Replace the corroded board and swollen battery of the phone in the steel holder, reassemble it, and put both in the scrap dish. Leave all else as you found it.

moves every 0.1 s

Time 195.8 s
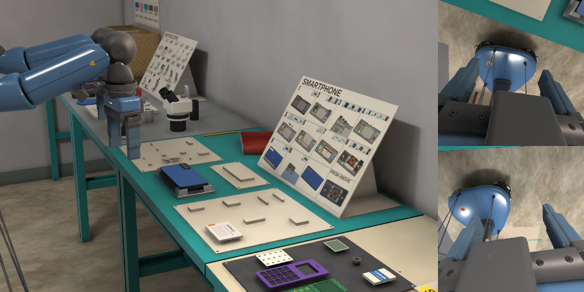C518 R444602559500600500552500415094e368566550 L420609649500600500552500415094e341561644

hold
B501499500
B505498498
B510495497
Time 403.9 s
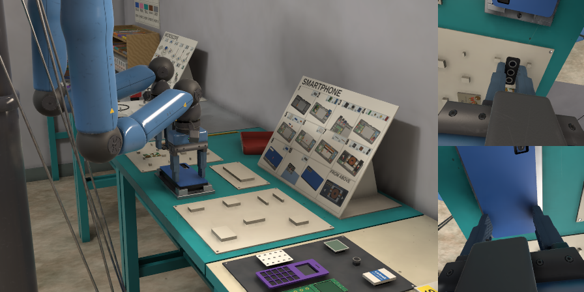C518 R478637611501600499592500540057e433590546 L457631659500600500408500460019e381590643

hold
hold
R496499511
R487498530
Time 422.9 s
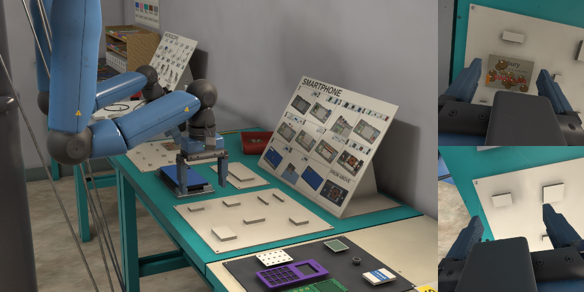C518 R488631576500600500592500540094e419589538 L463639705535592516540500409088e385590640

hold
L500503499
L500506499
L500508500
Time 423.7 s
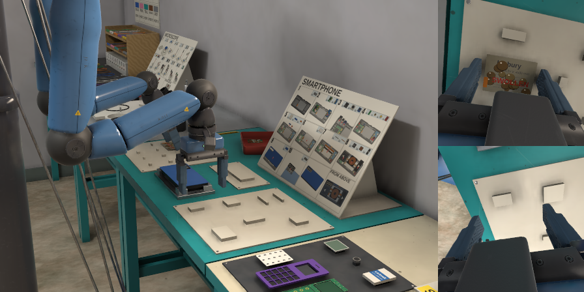C518 R488631576500600500592500540094e419589538 L463643705535592516540500408088e385590640

hold
L500500500500500500497
hold
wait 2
L500500500500500500497
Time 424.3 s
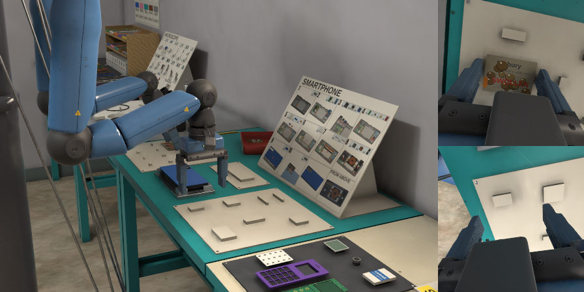C518 R488631576500600500592500540094e419589538 L463643705535592516540500408085e385590640

hold
L500500500500500500497
hold
L500500500500500500497
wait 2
L500499500
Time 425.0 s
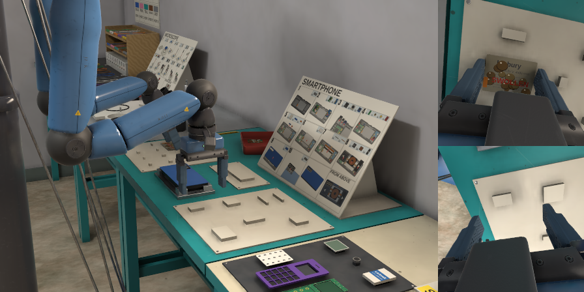C518 R488631576500600500592500540094e419589538 L463643705535592516540500408078e385590640

L500497500
L501492500500501499500
L504486499500502500500
L516478498500504500500
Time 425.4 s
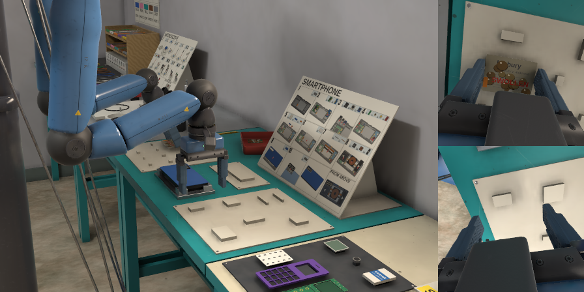C518 R488631576500600500592500540094e419589538 L463641705536592515539500408078e385590640

L531472498500506500500
L543477497500507500500
L550487496500508500500
L553494496500509500500
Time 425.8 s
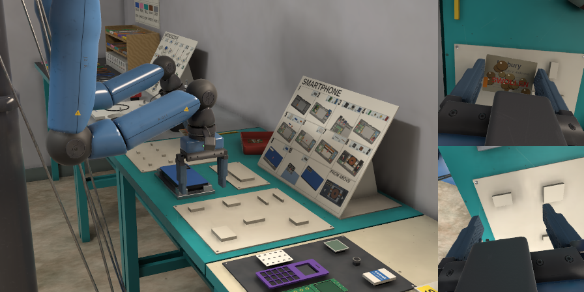C518 R488631576501600500592500540094e419589538 L478631704537592512531500405078e396590649

L554497496500509500500
L553498495500509500500
L553499495499509499500
L553499495499508499500
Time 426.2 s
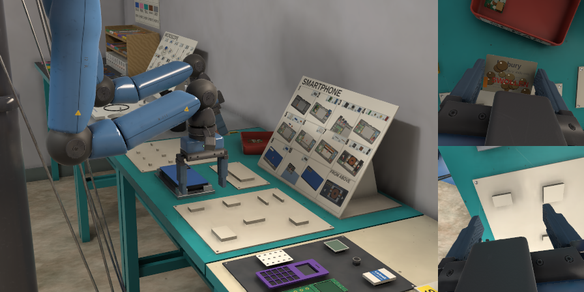C518 R488631576501600500592500540094e419589538 L505630702538592506516500401078e414586659

L552500496500508500500
L551501496500508500500
L547503496500507499500
L531507498500505499500
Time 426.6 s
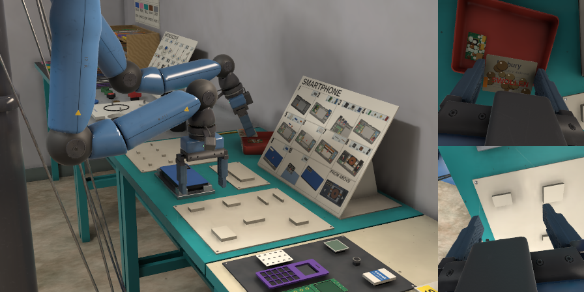C518 R488631576501600500592500540094e419589538 L527631700539592502504500400078e432577665

L515509499
L505506500
hold
hold
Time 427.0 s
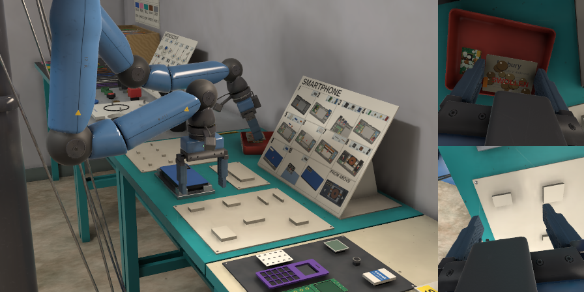C518 R488631576500600500592500540094e419589538 L532634700539592501502500400078e436575666

hold
L500511500
L500521500501501500500
L499521500
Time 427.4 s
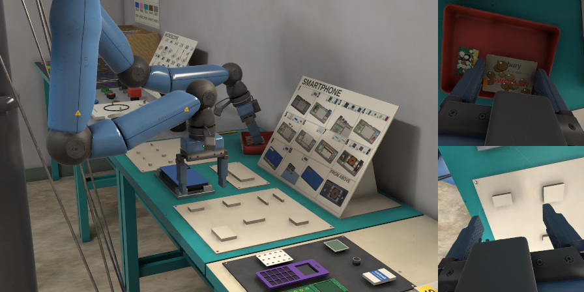C518 R488631576500600500592500540094e419589538 L532639700539592501501500400078e437575666

L499515500500500500500
L499509500
L500504500
hold
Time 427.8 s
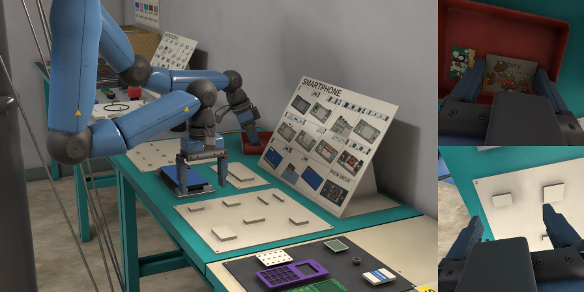C518 R488631576500600500592500540094e419589538 L532643700539592501501500400078e437574667

hold
L500500500500500500506
hold
hold
hold
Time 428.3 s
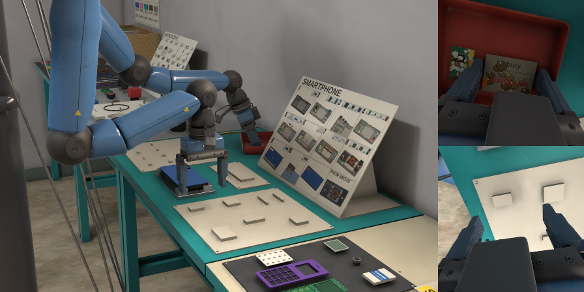C518 R488631576500600500592500540094e419589538 L532643700539592501501500400084e437574667

hold
L499497500
L499494500
L500488500
L500482500
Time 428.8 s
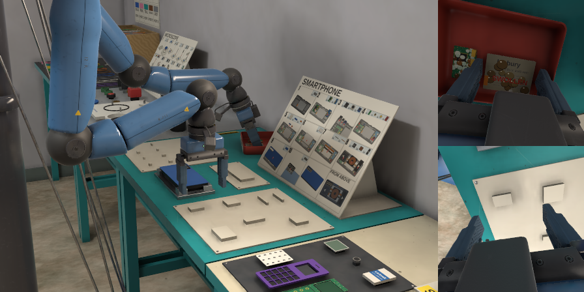C518 R488631576500600500592500540094e419589538 L531641700539592501501500400084e437574666

L500479500
L500481500
L500488500
hold
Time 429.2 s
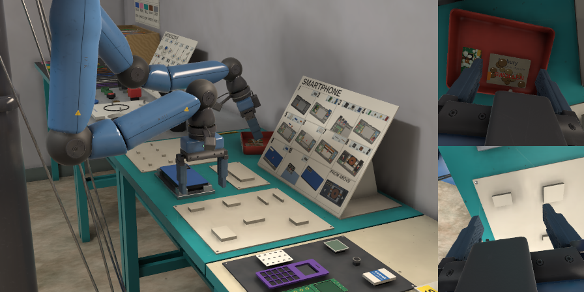C518 R488631576500600500592500540094e419589538 L531633700539592501502500400084e436575666

hold
hold
L498492499500499501510
L493485497500498502500
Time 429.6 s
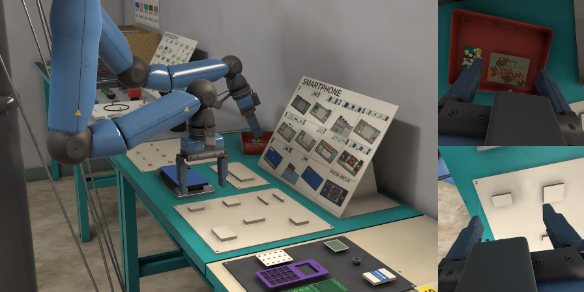C518 R488631576500600500592500540094e419589538 L531631700538592501503500400084e436575666

L479484490500495504500
L463487483499491507500
L453491478499488509500
L449494477499487510500
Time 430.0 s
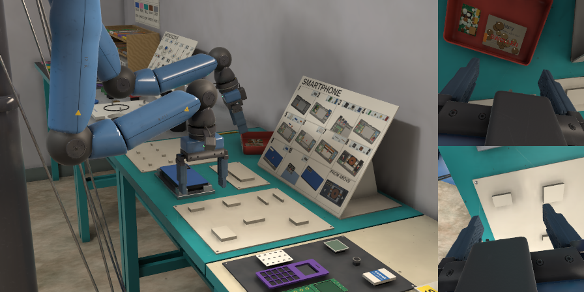C518 R488631576500600500592500540094e419589538 L514626692528596505517500401094e427581660

L449493476498487510500
L451488477497487510500
L454482479497487510500
L459478481497489509500
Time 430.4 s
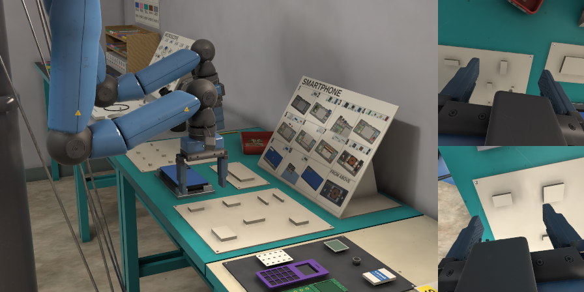C518 R488631576500600500592500540094e419589538 L494619682513599505536500407094e415586654

L471481485498493506500
L482487491499497503500
L492493496
hold
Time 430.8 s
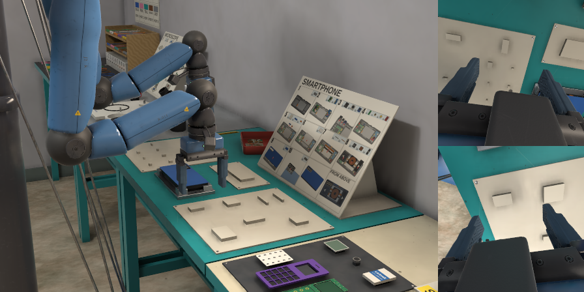C518 R488631576500600500592500540094e419589538 L487614679510599505540500408094e412587652

hold
hold
hold
hold
